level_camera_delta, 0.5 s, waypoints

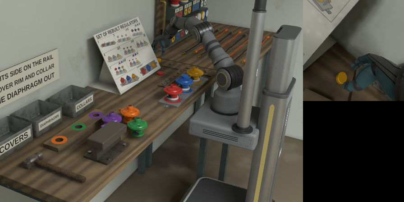R 71 795 2350, 0 100 0, -79 0 61, 47, tips 12 9 104, 20 69 105, 6 69 105. Base. Camera 850, 2 42 91, 100 -4 0

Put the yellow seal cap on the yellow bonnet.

R499540499500500499501t500500500i500500500m500500500 B500500500
